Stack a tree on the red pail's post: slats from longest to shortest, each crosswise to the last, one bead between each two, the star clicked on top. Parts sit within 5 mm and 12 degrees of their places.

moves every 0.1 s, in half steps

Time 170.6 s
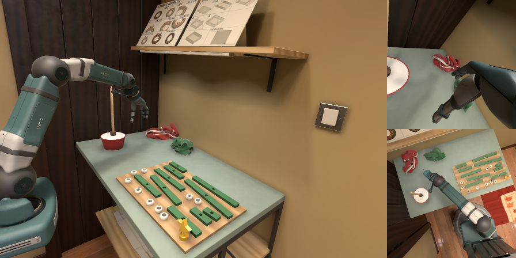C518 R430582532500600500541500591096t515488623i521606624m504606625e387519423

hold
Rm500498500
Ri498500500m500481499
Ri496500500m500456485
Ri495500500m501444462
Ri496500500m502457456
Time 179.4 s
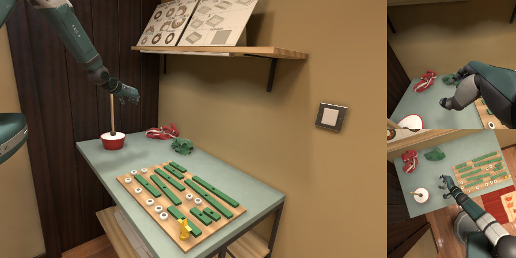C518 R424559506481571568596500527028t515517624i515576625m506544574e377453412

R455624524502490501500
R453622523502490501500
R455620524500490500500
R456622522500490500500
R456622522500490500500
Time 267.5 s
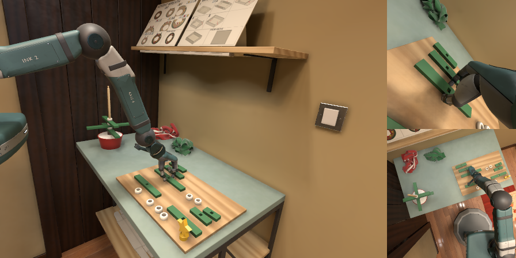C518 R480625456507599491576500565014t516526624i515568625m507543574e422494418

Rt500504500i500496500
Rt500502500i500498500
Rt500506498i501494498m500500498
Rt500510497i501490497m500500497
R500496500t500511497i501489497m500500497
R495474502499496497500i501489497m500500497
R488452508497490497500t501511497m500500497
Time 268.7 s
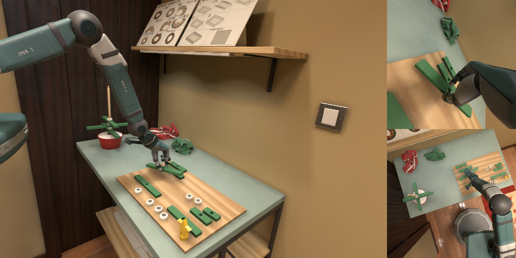C518 R472616462522596485556500583010t515529624i515565625m507544566e416486420

R460490528489468483500m500500497
R461488530491468484500
R460490528492470482500
R457490529492470480500m500501498
R457490529492470480500
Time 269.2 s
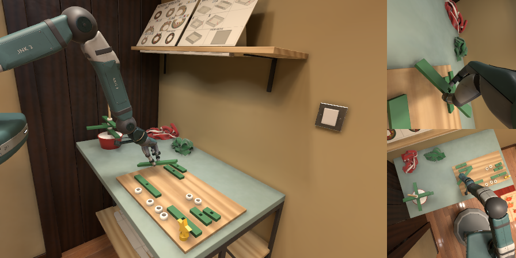C518 R464614468540591486534500594010t515529624i515565625m507544564e410483425

R457488531495470479500
R457488531496470477500
R455488530496470477500
R453490529498472478500
R452490531498472476500
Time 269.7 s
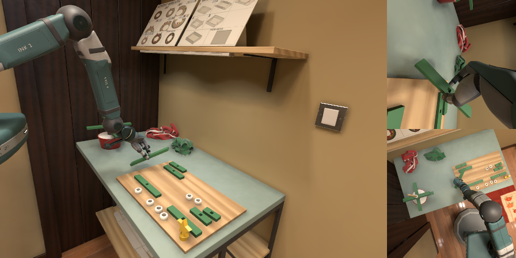C518 R452610477561579497505500600011t515529624i515565625m507545562e404482430

R452490531501472475500
R452498531501474475500
R457510531503476475500
R478534524503482475500
R505554515503488475500
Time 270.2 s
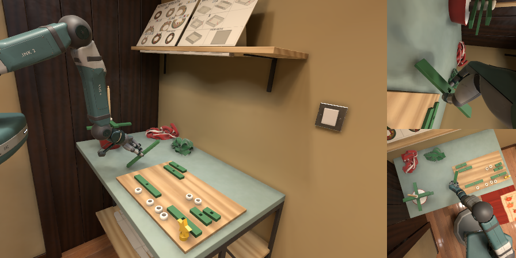C518 R444613485576563512485500599011t515529624i515565625m507545562e401488437

R520564510504490472500
R524560511505490470500
R516552508506492472500
R511540506506494479500
R506522502
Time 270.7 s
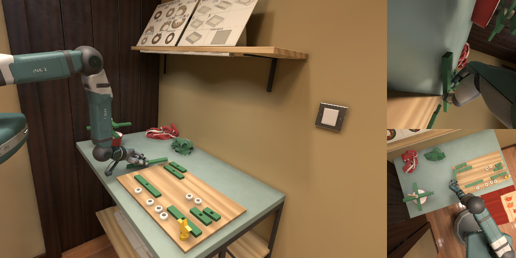C518 R449625487587545519479500598011t516529624i515565625m507545562e406509443

R502508501501500496500
R500500500501500498500
hold
hold
R497470501
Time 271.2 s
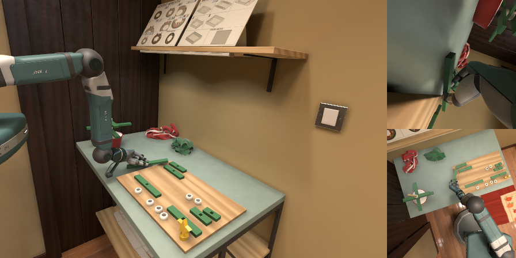C518 R449625487588544519478500598011t516529624i515565625m507545562e407511443

R494440504500498500500
R480418518499496502500
R462414533498492506500
R449414545497490507500
R446414548499488508500
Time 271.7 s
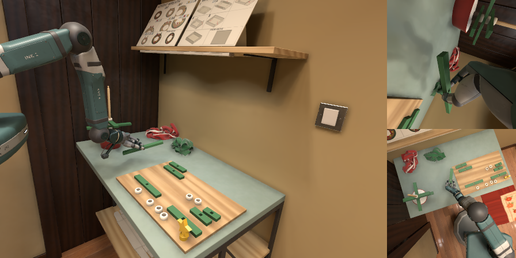C518 R441605494585547524472500596011t516529624i515565625m507545562e399492441

R445414550499488508500
R443414551497488509500
R443416551497488509500
R443414551497488507500
R443414551497488507500
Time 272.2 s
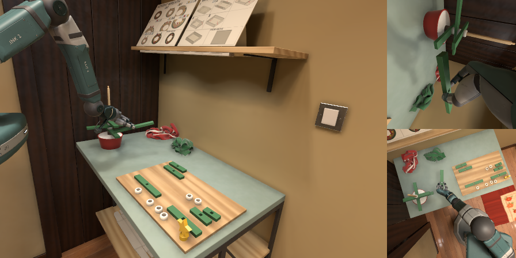C518 R427583507578554532462500593011t516529624i515565625m507545562e385472434

R441414550497488509500
R441416550497490509500
R441414550497490507500
R442414553497490507500
R442414553495490509500
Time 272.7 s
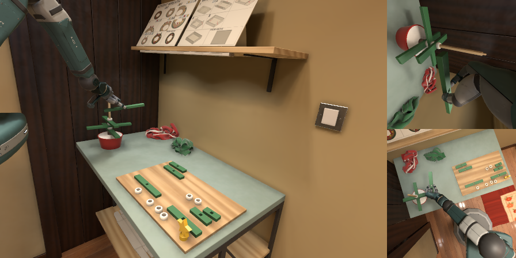C518 R412562521571560537454500589011t516529624i515565625m507545562e373460425

R442416553495490509500
R440416552497490507500
R440416552497490507500
R440418552495492507500
R433432558495490507500
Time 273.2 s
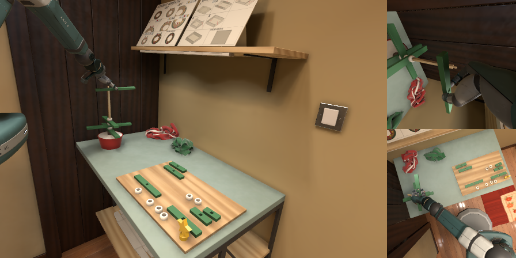C518 R397541534564566540447500585011t516529624i515565625m507545562e366454419

R426452562498488506500
R432480558499488504500
R445500546499490502500
R466506528
hold
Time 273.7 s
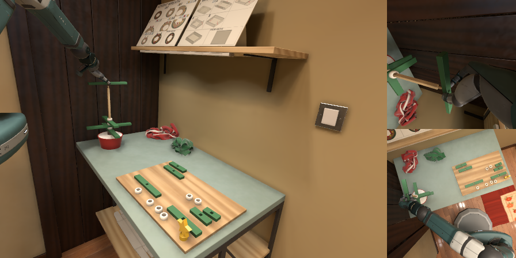C518 R384538546559568543441500580011t516529624i515565625m507545562e362457424

hold
hold
hold
hold
hold
R501516498
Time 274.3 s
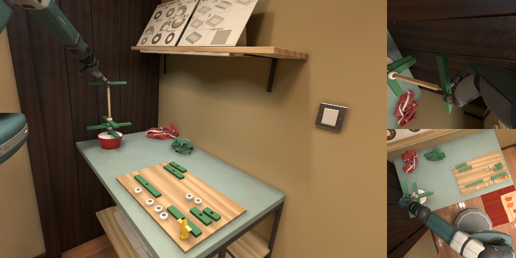C518 R384538546559568544440500580011t516529624i515565625m507545562e362457424

R503530499498500499500
R503540499t500510497i502489497
R502540501
R501550498
R501562498
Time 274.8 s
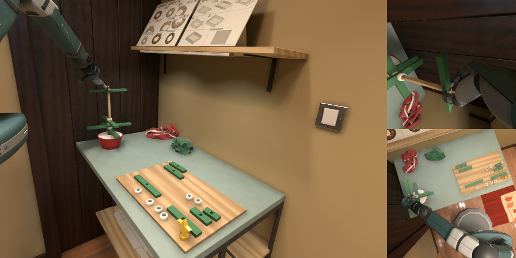C518 R384549545559568543440501580011t515529624i515565625m507545562e363460428

R500580500
R500596500
R498606499
R498606499
R499598497
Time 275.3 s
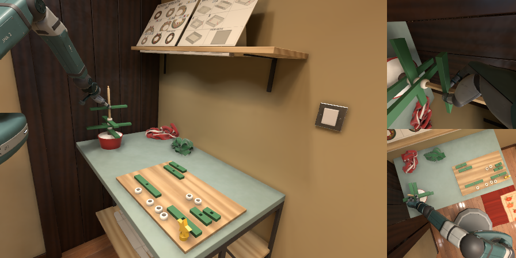C518 R384574546559568543440501580011t515529624i515565625m507545562e364471439

R501584498
R500562500
R498540499
R498518499
hold
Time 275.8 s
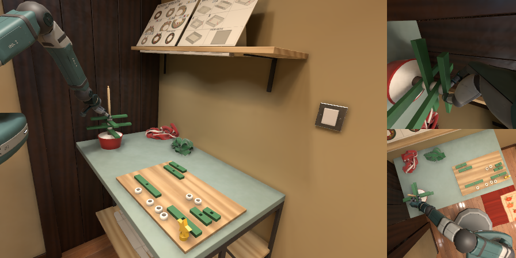C518 R384586545559568543440501580011t515529624i515565625m507545562e365479446

R501502498
hold
Rt500508498i501492498
Rt500503499i500497499
Rt500499500i500501500
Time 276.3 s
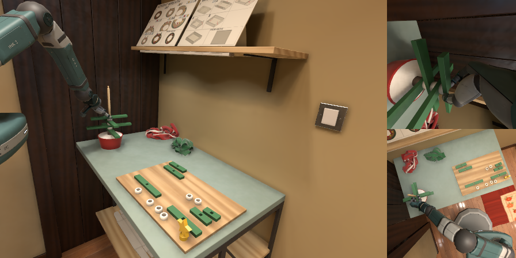C518 R384586545559568543440501580012t515529624i515566625m507545562e365479446

Rt500497500i500503500
R500500500t500495500i500504500
hold
Rm500499502
Ri500502500m500499506
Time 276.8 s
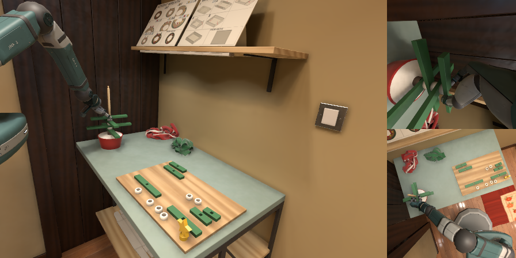C518 R384586545559568543440501580018t514524624i515570625m507544563e365479446

Rt500499500m500498507
Rm499499507
Rm499500506
Rt501499501
hold
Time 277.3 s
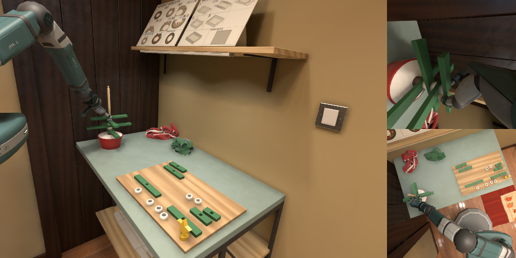C518 R384586545559568543440501580020t515523624i515572625m506543573e365479446

R497496497t501498500i500501500m500501502
R481476487500498500500t500498500
R468454471499496502500
R474450443495502507500
R493464423491510514500
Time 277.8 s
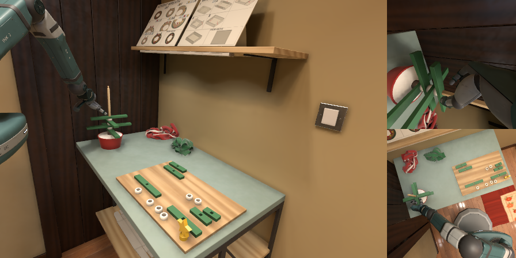C518 R379578537557571542440500580023t515521624i515573625m506544574e363471440

R525496409487524523500
R555526405483536530500
R570542404481542534500
R571542407484544532500
R567538412488546532500
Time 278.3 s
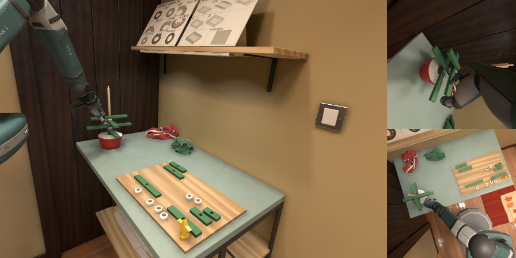C518 R392586513545588515469499595023t515521624i515573625m506544574e368464432

R564536415491548531500
R562534420493548530500
R561532422496548528500
R558530425498550527500
R557528427501550526500
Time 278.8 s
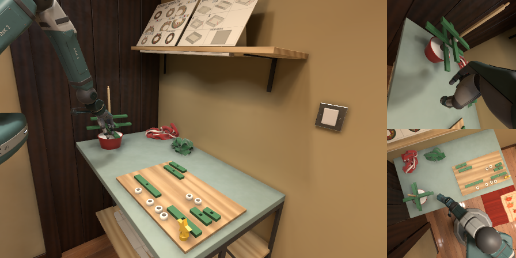C518 R405594492522597497512500599023t515521624i515573625m506544574e377464429

R554526428504550525500
R552524428506550524500
R552524430509552522500
R551524432509552521500
R551522432512550519500
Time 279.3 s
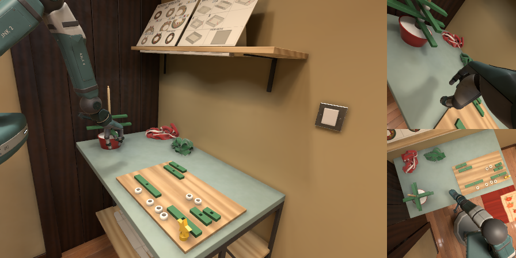C518 R416601475500600500555500584023t515521624i515573625m506544574e387465425

R549522431513550518500
R547522430515550516500
R548522428516552514500
R548520428519552513500
R546520428519552511500
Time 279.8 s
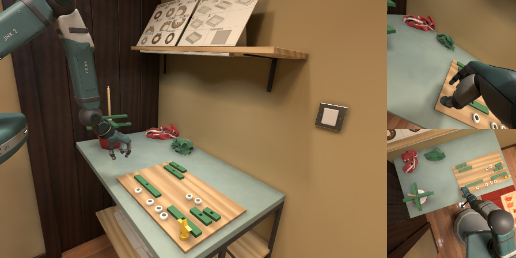C518 R427606459490598517586500551023t515521624i515573625m506544574e397468421

R547522426520550510500
R547522426522550508500
R546524423523550506500
R546524421524550505500
R547524419525550503500
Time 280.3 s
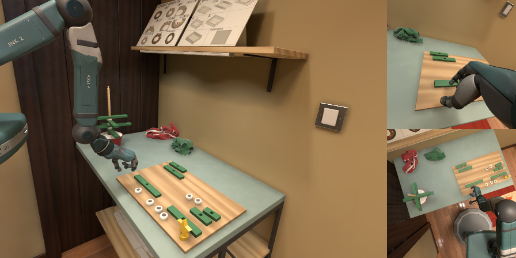C518 R439612441496591540600500509023t515521624i515573625m506544574e411476415

R547524419526548499500
R542522428522542498500
R532518442518534496500
R520510465511520498500
hold
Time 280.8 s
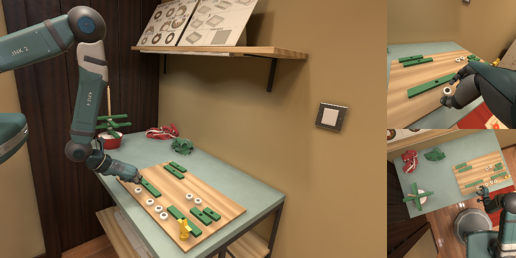C518 R447615428511584554598500480023t515521624i515573625m506544574e423486408

hold
hold
hold
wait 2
R516512502
R532524506500502500500
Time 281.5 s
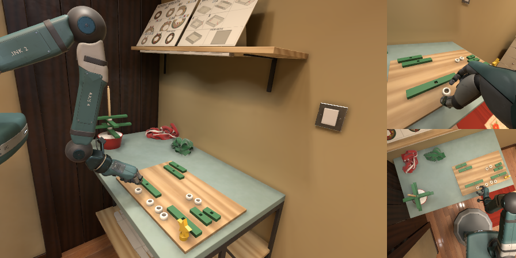C518 R448616428511584554598500480023t515521624i515573625m506544574e424487407

R530532507
R518534504
R506534500
R503532499
R501520498
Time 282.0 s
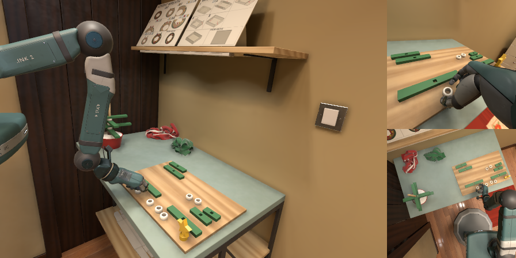C518 R452625429511584553598500479023t515521624i515573625m506544574e428495409

hold
hold
Rt500505500i500496500
hold
Rt500505500i500496500
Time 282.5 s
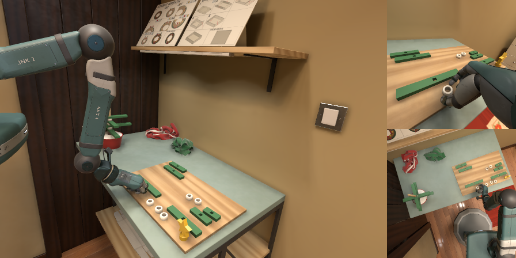C518 R452626429511584553598500479019t515524624i515571625m506544574e428496409

Rt500504500i500496500
Rt500504500i500496500
Rt500504500i500496500
Rt500504500i500495500
Rt500501500i500498500
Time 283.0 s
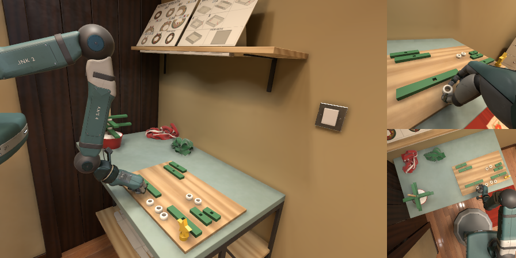C518 R452626429511584553598500479013t515528625i515567626m506544574e428496409

Rt500505498i501494498m500500498
Rt500510497i501490497m500500497
R500496500t501512497i502489497
R499472504500498500500m500500497
R493444514500496500500m500500497
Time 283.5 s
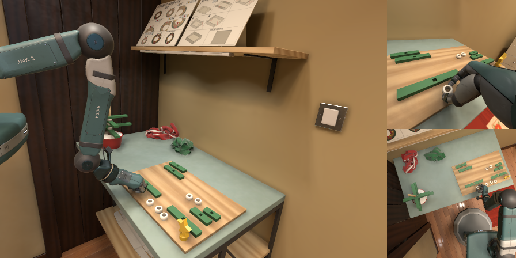C518 R452624429511584553598500479011t515529624i516566625m506544571e427494408

R479430539500488500500m500500497
R464430563500480500500m500500497
R458434578500476500500
R454434583500476500500m500500497
R453434585500476500500
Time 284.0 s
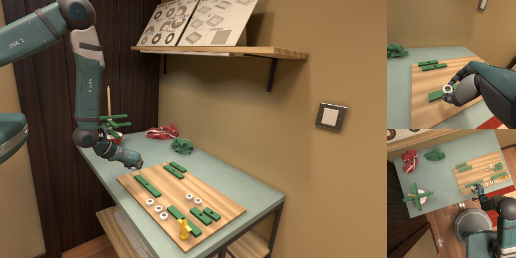C518 R444606444503584554600500495011t515529624i516566625m506544567e413476413

R453434585500476500500m500500497
R453436585500476500500
R451434586502476501500
R451434586502478501500t502510497m500501498
R451434586500478500500
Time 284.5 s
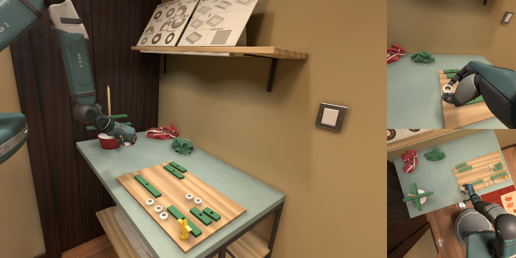C518 R432590465492584554599500515011t515529624i516566625m506544564e394462415

R453436585500478500500
R451434586500478500500
R451434586500480500500
R452434584500480500500
R452434584500482500500
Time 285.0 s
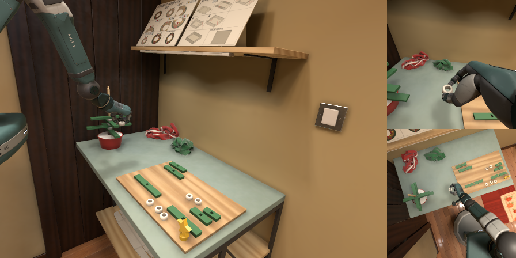C518 R420573486482584551594500534011t516529624i516566625m506545562e380454411

R452434584502482501500
R449434586502482501500
R450434584500482500500
R450436584500484500500
R452434584500484500500
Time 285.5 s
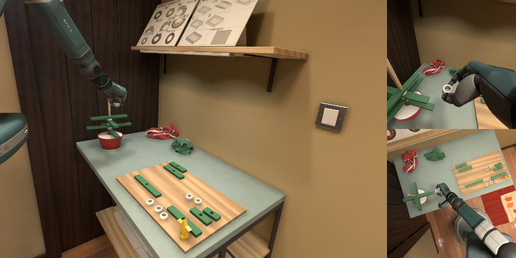C518 R409556507474584548588500548011t516529624i516566625m506545562e372451410

R452434584500486500500
R450434584500486500500
R450436584502486501500
R450438584502486501500
R448452587502486501500
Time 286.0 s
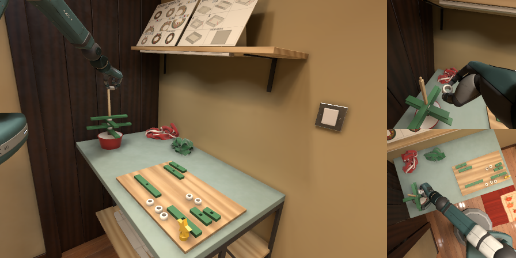C518 R396540528468584544581500559011t516529624i516566625m506545562e368452414

R447470591500486500500
R453492581500488500500
R464506563502492501500
R479508535
hold
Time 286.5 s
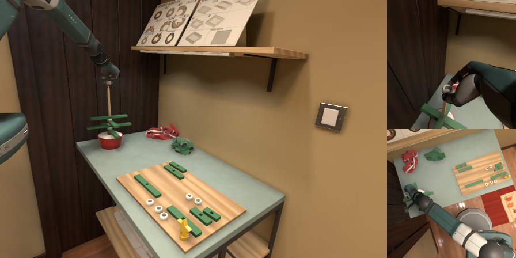C518 R386537546464584541576500566011t516529624i516566625m506545562e367458425

hold
hold
hold
Rt502510498i500489497
hold
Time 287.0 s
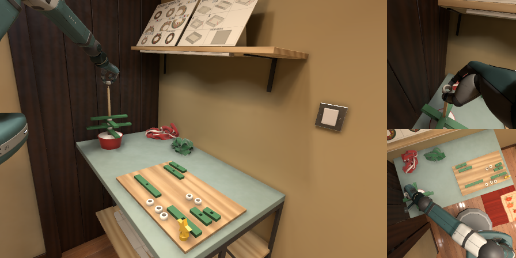C518 R386537546464584541576500565011t516529624i516566625m506545562e367458425

hold
R500516496501500498500
R500530494501498498500
R500538496
R501538498
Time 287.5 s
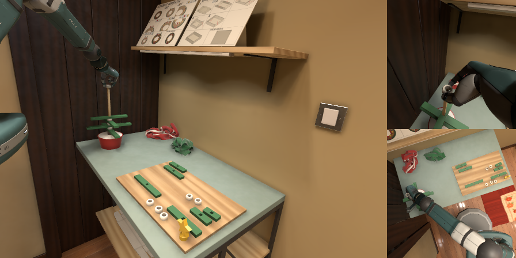C518 R386542545465584541575499566011t517529624i515566625m506545562e367459426

R500546500
R500552500
R500572500
R500590500
R501602498
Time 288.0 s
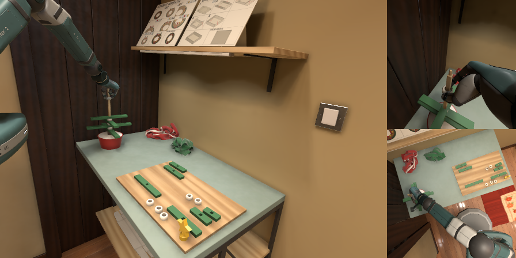C518 R386561545465584541575499566011t517529624i515566625m506545562e369465433

R501602498
R501594498
R500582500
R500562500
R501540498
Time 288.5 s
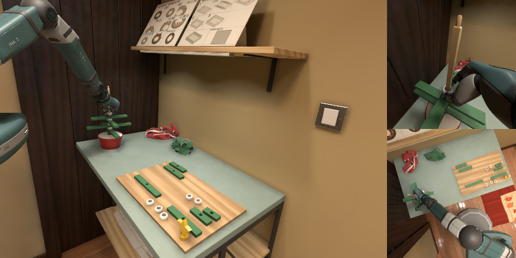C518 R386582545465584541575499566011t517529624i515566625m506545562e371476442

R501518498
Rt500510497i502489497
R500504500500500500500
hold
Rt499508498i501492498
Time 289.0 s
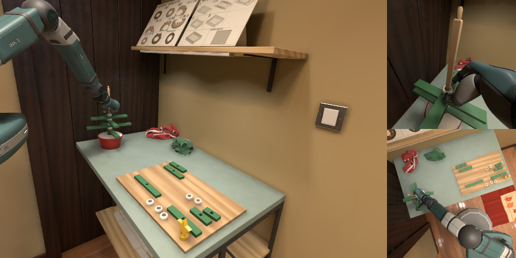C518 R386583545465584542575499566011t517529624i515565625m506545562e371477443

Rt500503500i500497500
Rt500499500i500501500
Rt500497500i500503500
Rt500495500i500505500
hold
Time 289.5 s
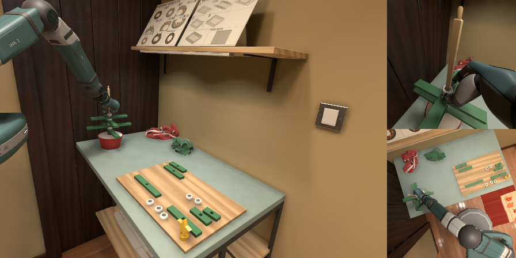C518 R386583545465584542575499566015t518527624i515568625m506545562e371477443

hold
Rt499496500i499504500
hold
hold
Rt499497500i500503500
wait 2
Rt497498501i500503501m500499511
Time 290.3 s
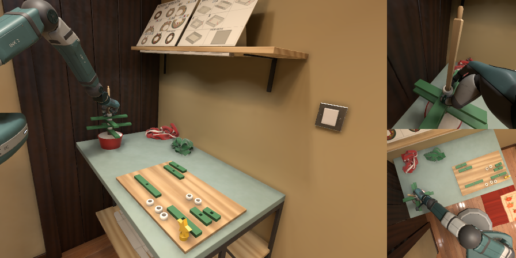C518 R386583545465584542575499566021t518523624i515572625m506545562e371477443

Rt498503500i500497500
Rt499508499i501493499m500499507
Rt499512498i501489498m500500497
R503502499t499510498m500500498
R513490488500502500500t498504499i500496499m500500499
